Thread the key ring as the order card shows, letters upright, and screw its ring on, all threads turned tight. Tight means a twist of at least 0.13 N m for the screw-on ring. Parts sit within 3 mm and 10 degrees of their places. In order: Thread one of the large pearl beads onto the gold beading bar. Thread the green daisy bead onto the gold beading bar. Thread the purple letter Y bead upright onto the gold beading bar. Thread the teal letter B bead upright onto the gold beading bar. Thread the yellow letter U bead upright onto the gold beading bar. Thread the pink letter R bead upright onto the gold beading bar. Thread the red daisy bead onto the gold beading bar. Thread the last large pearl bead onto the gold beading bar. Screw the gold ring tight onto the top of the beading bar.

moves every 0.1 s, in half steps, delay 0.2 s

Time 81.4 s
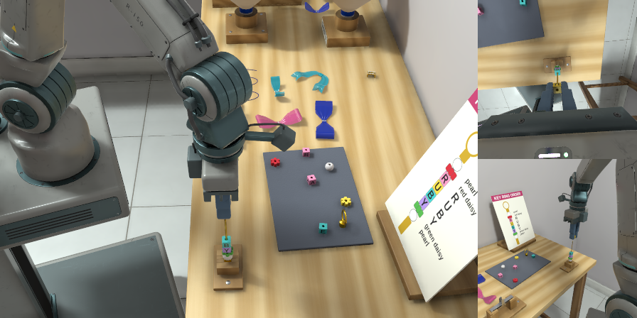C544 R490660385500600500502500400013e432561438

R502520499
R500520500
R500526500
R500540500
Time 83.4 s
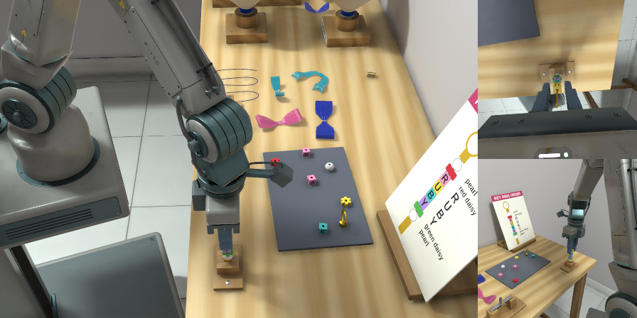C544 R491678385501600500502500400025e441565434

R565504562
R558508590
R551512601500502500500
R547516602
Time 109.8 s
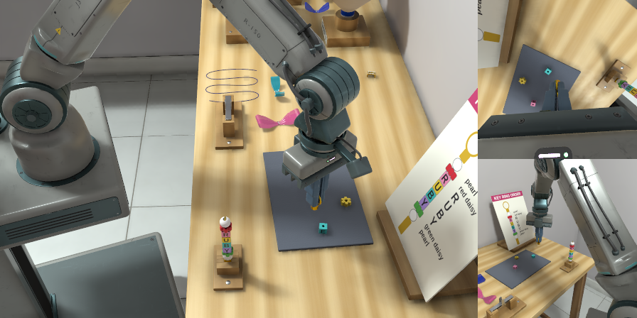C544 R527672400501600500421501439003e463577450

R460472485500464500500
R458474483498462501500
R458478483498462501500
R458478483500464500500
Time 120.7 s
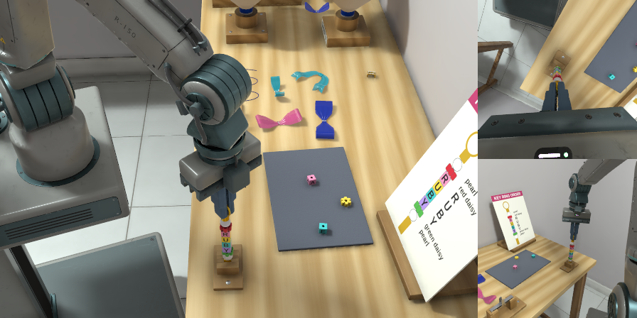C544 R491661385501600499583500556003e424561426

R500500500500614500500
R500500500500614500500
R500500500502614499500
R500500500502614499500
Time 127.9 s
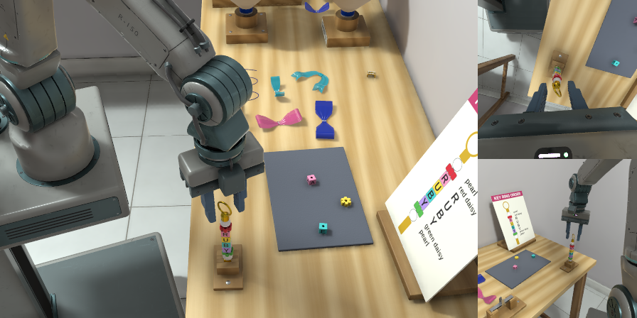C544 R491661385501600500587499549037e426561429

R498500501500466500500e493500492
R500500500500466500500
R500500500500466500500e487502481
R501500502500476500500
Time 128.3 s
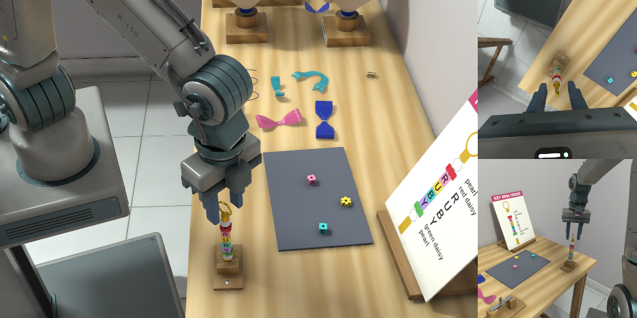C544 R491661386501600500571500571037e426561428

hold
hold
R500500500500502500463
hold
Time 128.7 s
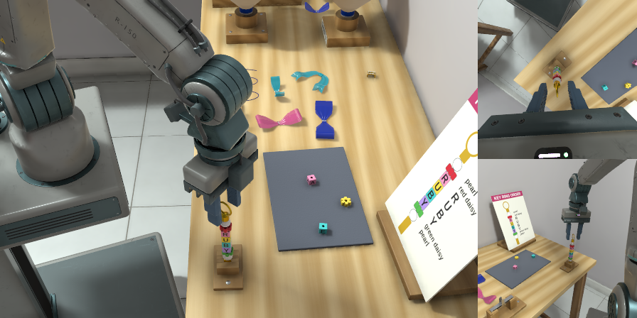C544 R491661386500600500560500580037e424562425

hold
hold
R500500500500502500500
R500500500500536500500
R502500499500582500500e500500500
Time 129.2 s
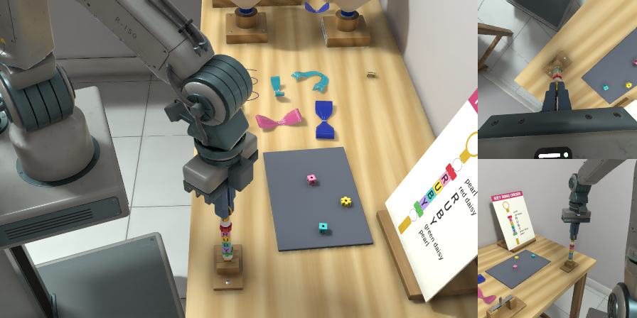C544 R491661385500600500561500579003e424562425

R503500501500608500500
R500500500500614500500
R500500500500614500500
R500500500500614500500
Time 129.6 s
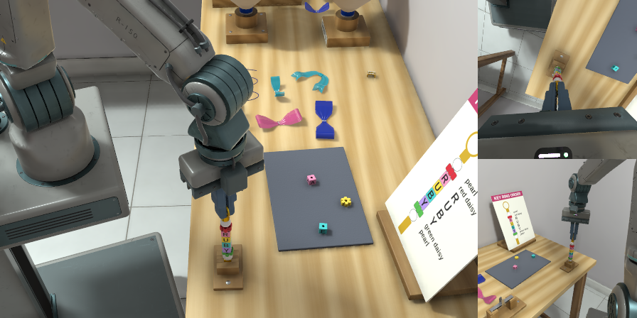C544 R491661385500600500591500541003e424562426

R500500500500614500500
R500500500500614500500
R500500500500614500500
R499500498502614499500
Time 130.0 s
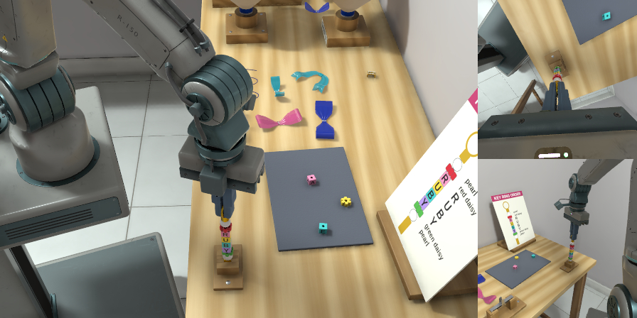C544 R491661385500600500592499460003e426561428

R499500498502614499500
R500500500501614502500
R500500500501612502500
R498500501500614500500
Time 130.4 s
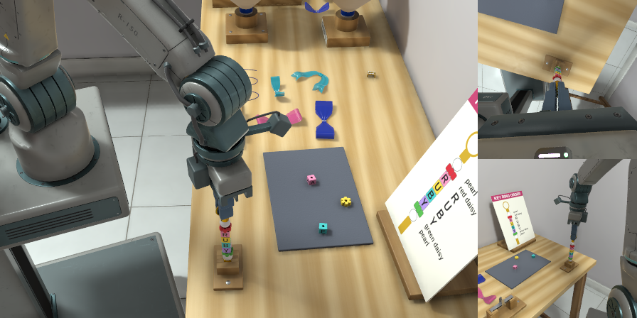C544 R491661385501600500531500405003e427561429

R498500501500614500500
R498500501501614502500
R500500500503614501500e502500499
R498500501503614501500
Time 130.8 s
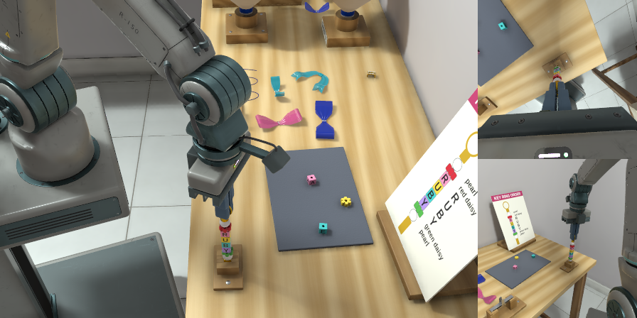C544 R491661385501600499451500413003e428561431

R499502503502614499500
R499502503501614502500
R501502502503614501500
R501502502503614501500
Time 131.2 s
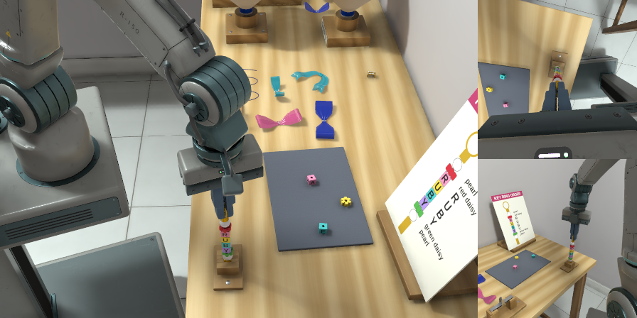C544 R491661385501600500402501479003e428561432

R501502502502614499500
R501502502502614499500
R501502502502614499500
R501502502502614499500
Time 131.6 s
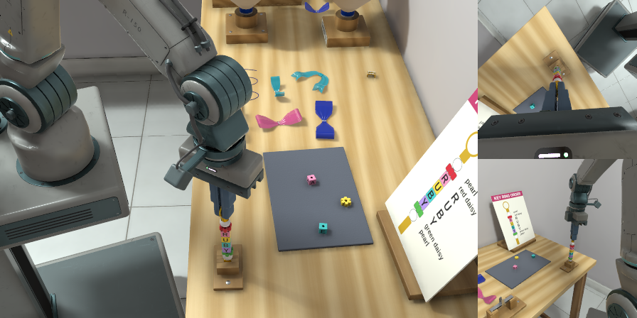C544 R491661385501600499419501558003e430561434

R501502502500614500500
R503502501502612499500
R503502501502586499500e502500499
R503502501500556500500
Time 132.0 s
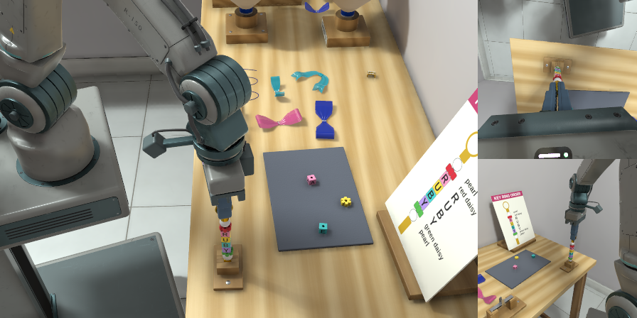C544 R490661385501600499489501599003e431561436

R500502500500538500500
R500502500502534499500
R500502500502532499500
R503502501500532500500
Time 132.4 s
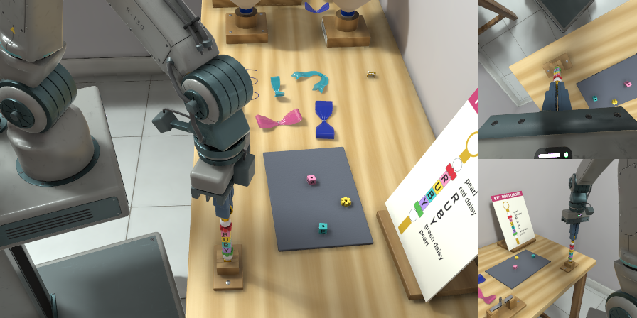C544 R491661386500600499537500593003e432561436

R503502501500530500500e516504520
R500502500500520500500
hold
R500502500
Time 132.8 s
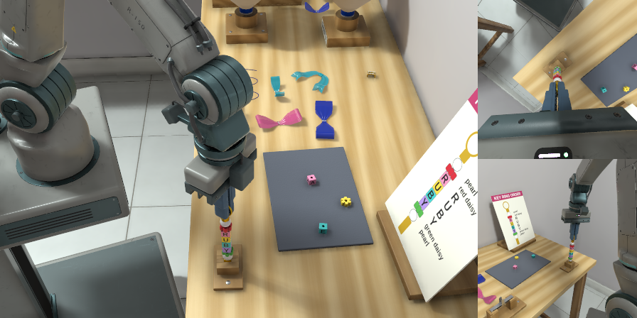C544 R491662385500600500558500582003e433562438

hold
R500502500500500500534
hold
R500500500
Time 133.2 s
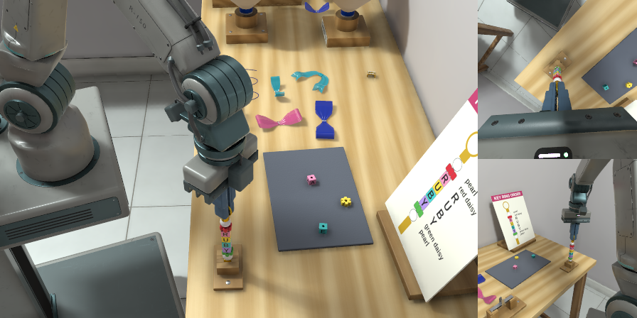C544 R491662386500600500561500579003e434562439

hold
R500498500500490500500
R500500500500452500500
R500500500499412498500
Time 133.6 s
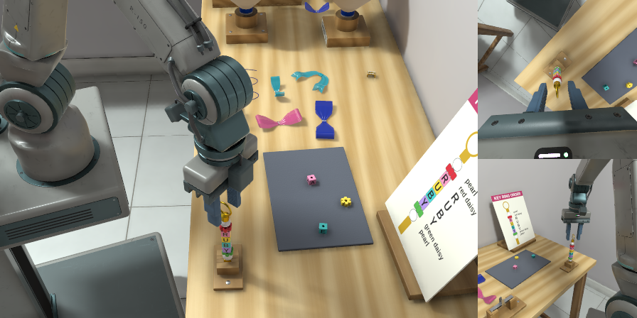C544 R491662386500600500561500579037e434562439

R500500500499390498500
R500500500500386500500
R500500500500386500500
R500500500500386500500
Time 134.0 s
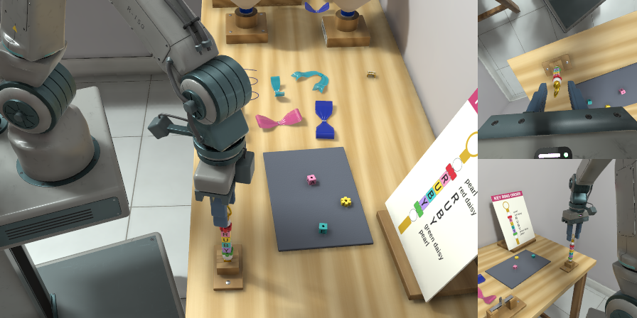C544 R491662386501600499511500599037e432562438

R497500499500386500500
R499500498500386500500
R500500500500386500500
R500498500500386500500
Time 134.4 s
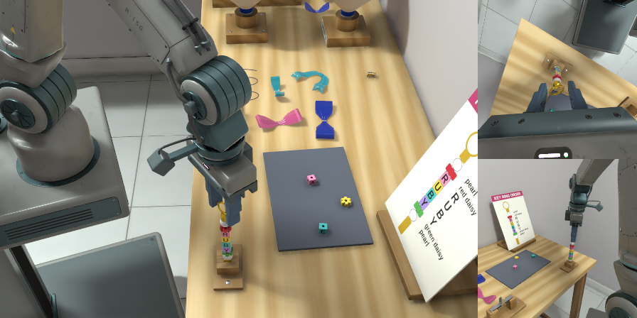C544 R491662385501600500434501575037e431562436

R500500500500388500500
R500500500500388500500
R500500500500386500500
R500500500499386498500
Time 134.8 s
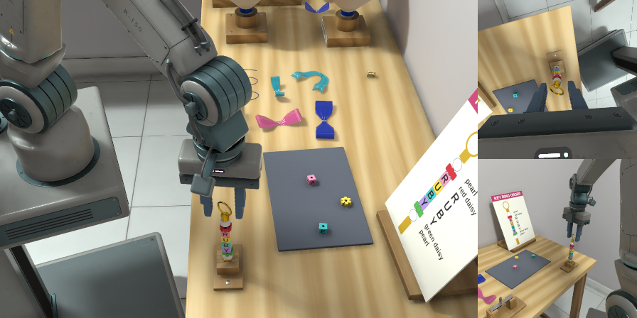C544 R491662385501600500400501501037e430561434

R500500500499386498500
R500500500500386500500
R502498499500386500500
R502500499500386500500
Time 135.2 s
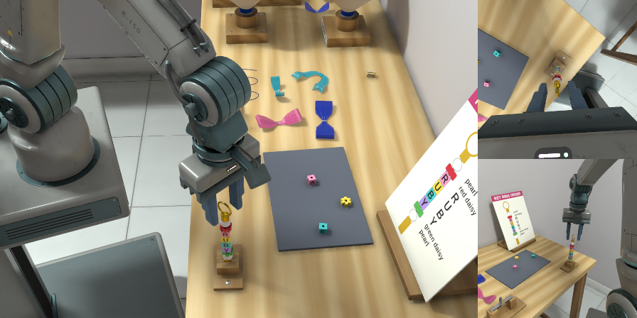C544 R491662385501600500432501426037e429561433

R500500500500386500500
R500500500500386500500
R500500500499386498500
R500500500499386498500
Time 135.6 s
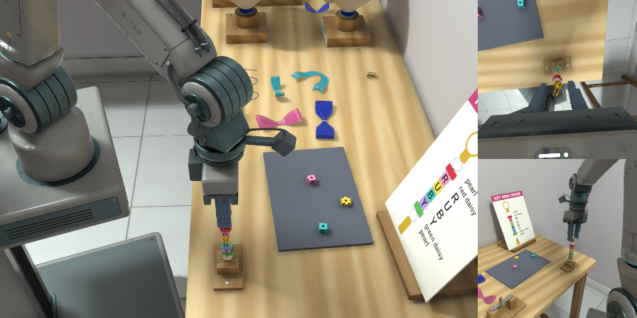C544 R491662385501600500510500400037e429561431

R500500500497386499500
R500500500498386501500
R501500502500388500500
R500500500500388500500
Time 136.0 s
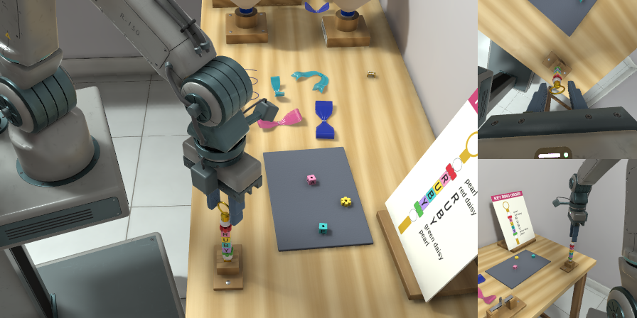C544 R491662385501600500581499441037e428561430

R500500500499386498500
R498498501499390498500
R501498502500418500500
R501500502500446500500
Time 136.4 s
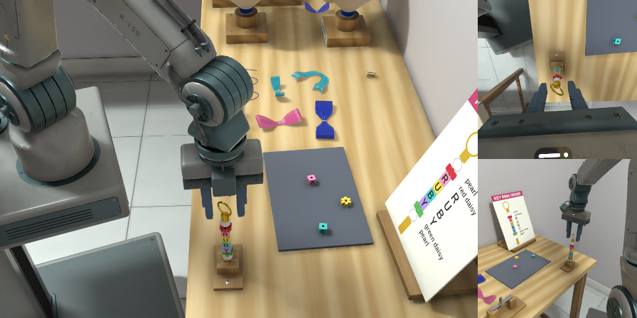C544 R491662385501600500598499520037e427561429

R500502500500462500500
R497500499500464500500
R500500500500464500500e495500491
R500500500500466500500e486500478
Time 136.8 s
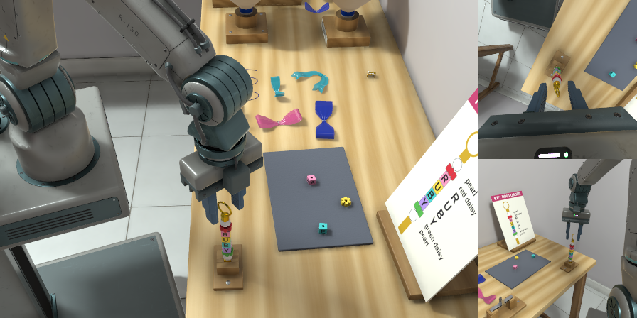C544 R491662386501600500578500563037e426561428

R500500500500476500500
hold
hold
hold
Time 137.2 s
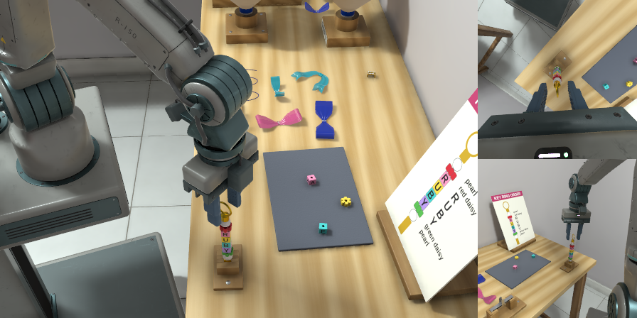C544 R491662385501600500561500579037e424561425

R499500498500500500463
hold
hold
hold
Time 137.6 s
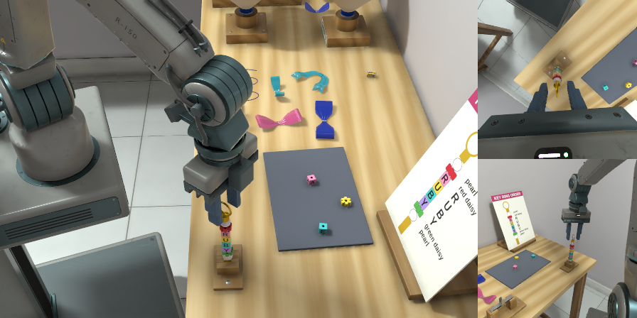C544 R491662385500600500560500580020e424561425

R501498502500502500500
R501500502500534500500
R500500500502578499500e498500501
R500500500502606499500
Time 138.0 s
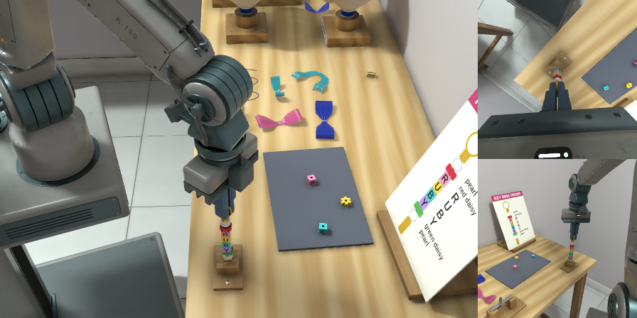C544 R491662385500600500561500579003e424561425

R500500500502612499500
R501500502500614500500
R501500502500614500500
R500500500502614499500
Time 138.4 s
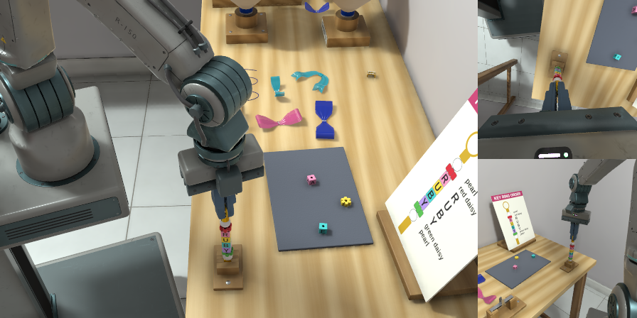C544 R491662385501600500597499524003e425561426

R500500500502614499500
R500500500503614501500
R500500500503614501500
R500500500500614500500
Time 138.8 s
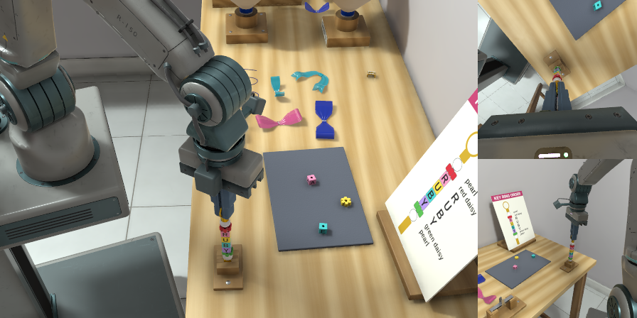C544 R491662385501600500582499443003e426561428

R500500500500614500500
R500500500500614500500
R500500500502614499500
R500500500502614499500
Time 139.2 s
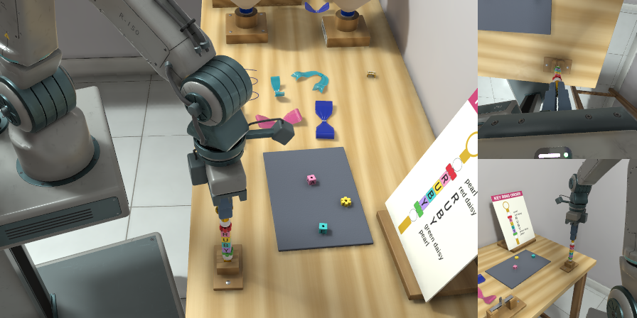C544 R491662385501600500513499401003e427561430

R500500500500614500500e500500500
R500500500501614502500
R498500501502614499500
R498500501502614499500
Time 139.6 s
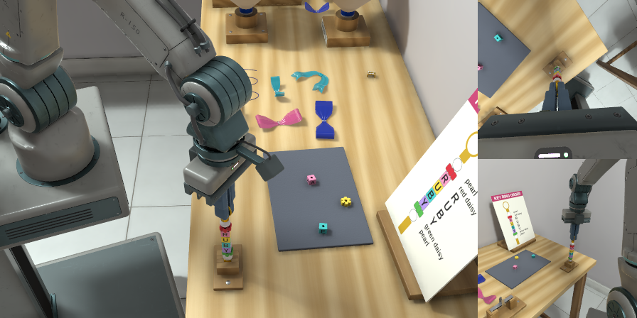C544 R491662385501600500435500424003e428561431

R499500503500614500500
R501500502501614502500
R501500502503614501500
R500500500502614499500
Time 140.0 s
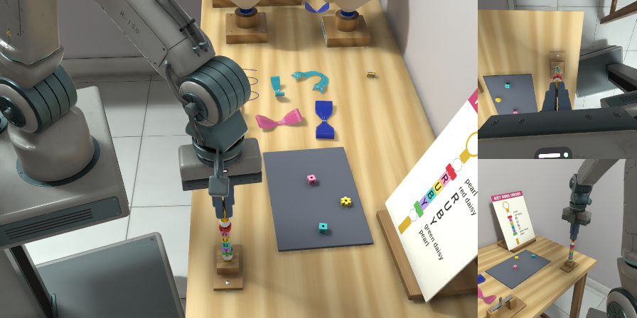C544 R491662385501600500400501497003e429561433

R501500502502612499500
R501500502502614499500
R501500502500614500500
R501500502500614500500
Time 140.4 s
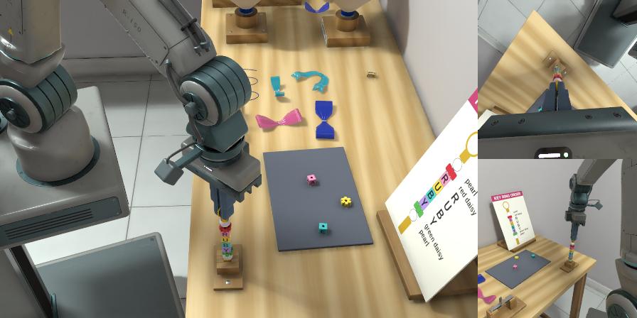C544 R491662385501600500431501572003e430561434

R500500500502612499500
R500500500502590499500
R502500499502560499500
R501500502500542500500
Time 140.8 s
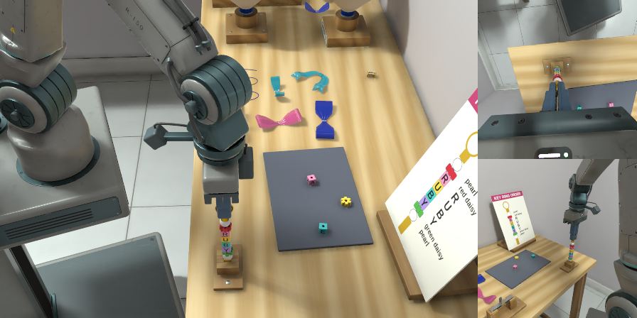C544 R491662385501600499507501600003e431561436

R501500502500536500500
R500500500500534500500e499500496
R500502500502534499500
R500500500502530499500e514502516
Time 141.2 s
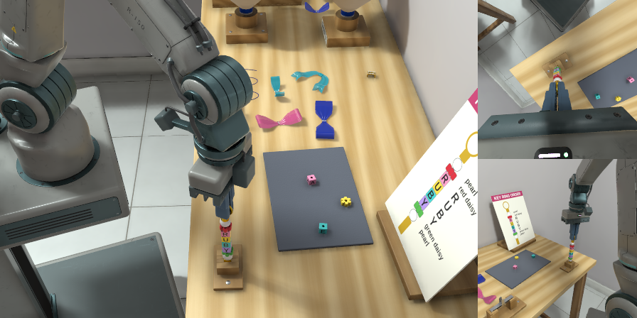C544 R491662386501600499543500590003e432562437

R501500502500518500500
hold
hold
hold
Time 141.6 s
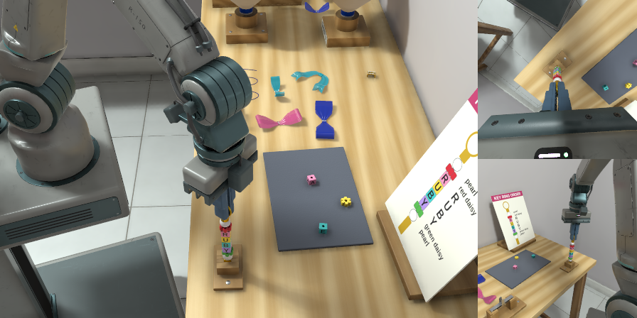C544 R491662386500600499561500580003e434562439

R500500500500500500534
hold
hold
hold
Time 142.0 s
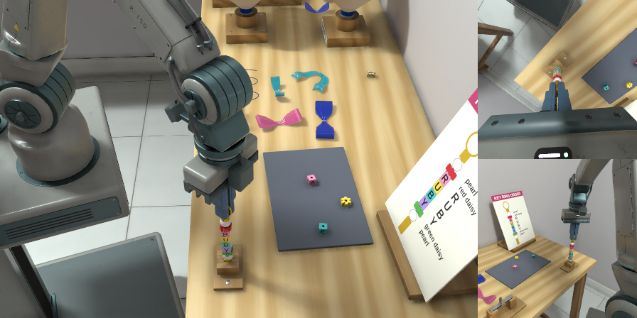C544 R491662386500600499561500579007e434562439

R500500500502498499500
R500500500500466500500
R500500500500422500500
R500500500500394500500
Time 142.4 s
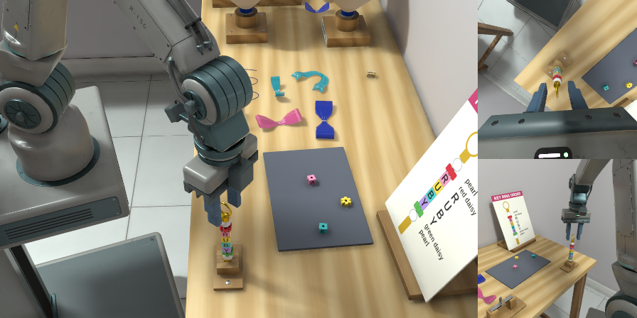C544 R491662386501600500560500580037e434562439

R500500500500386500500
R500500500499386498500
R498500501499386498500
R498500501500386500500
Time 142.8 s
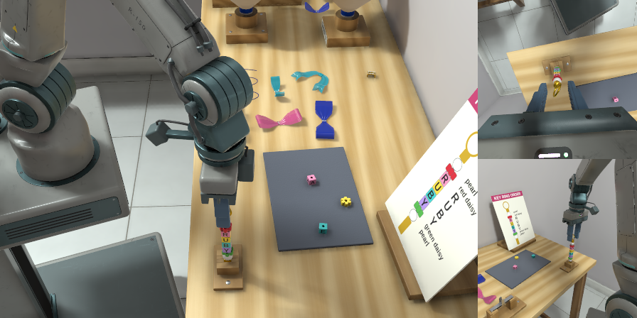C544 R491662385500600500497500600037e433562437

R500500500500386500500
R502500499500386500500
R499498498500386500500
R499498498500386500500
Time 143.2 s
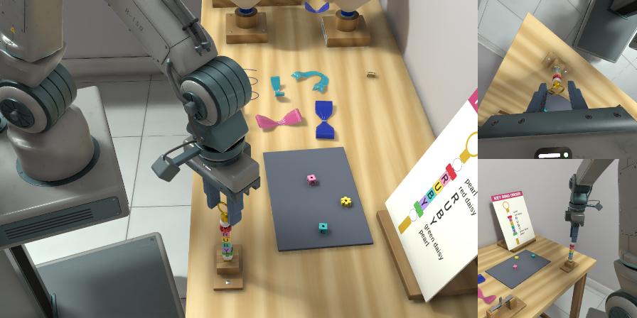C544 R491662386501600500423501564037e431561436

R500500500500386500500
R500500500500386500500
R500500500499386498500
R500500500499388498500
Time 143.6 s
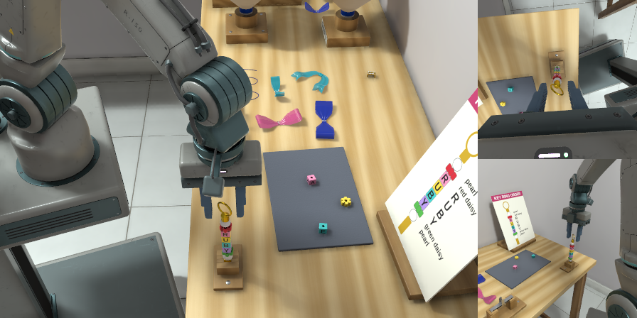C544 R491662385501600500401501486037e430561434

R500500500500388500500
R502500499500386500500
R500500500500386500500
R500500500500386500500
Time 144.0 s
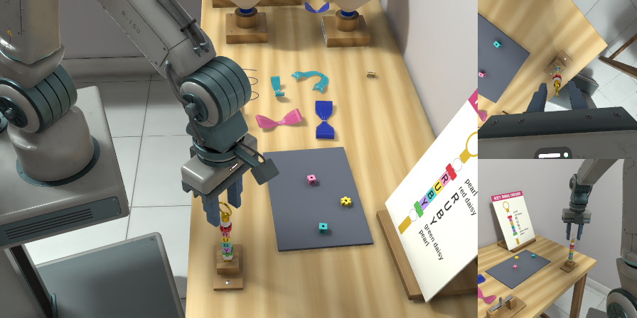C544 R491662385501600500444501417037e429561433

R500500500499386498500
R500500500499386498500
R500500500497386499500
R500500500498386501500
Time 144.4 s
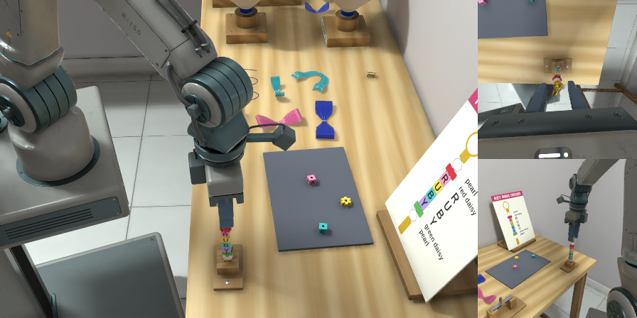C544 R491662385501600500524500403037e428561431

R501500502500386500500
R500498500500386500500
R500498500499386498500
R500500500499386498500
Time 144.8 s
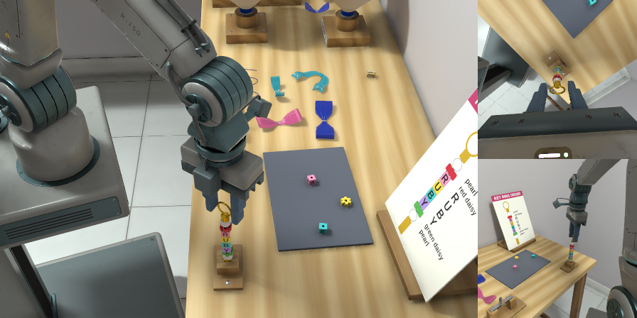C544 R491662385501600500588500453037e427561430

R500500500500388500500
R501500502500410500500
R501500502500438500500
R498500501500456500500
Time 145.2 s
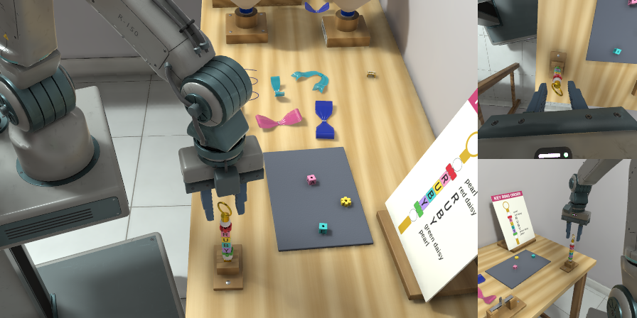C544 R491662385501600500594499534037e426561429

R500500500500462500500
R500500500499464498500e493500492
R500500500499464498500e484502480
R500500500500474500500
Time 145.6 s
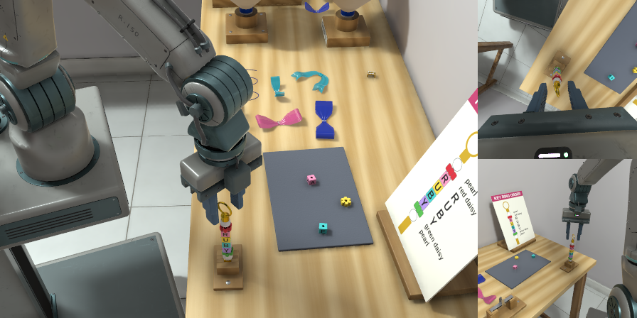C544 R491662386500600500574500567037e426561428

R499500498
R501500502500498500500
hold
R500500500500500500463
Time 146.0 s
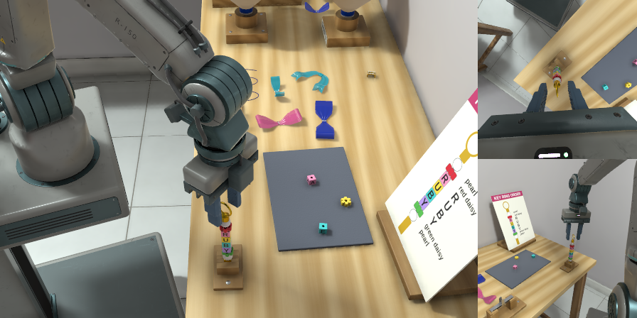C544 R491662385501600500560500580037e424562425

hold
hold
hold
R500500500500502500500
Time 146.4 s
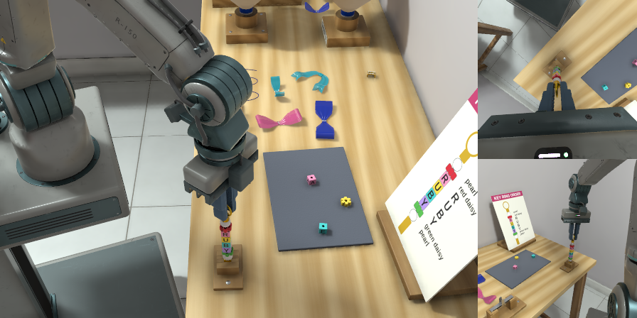C544 R491662386501600500560500580002e424562425

R500500500500530500500
R500500500502572499500e499500498
R500500500502596499500
R500500500500602500500
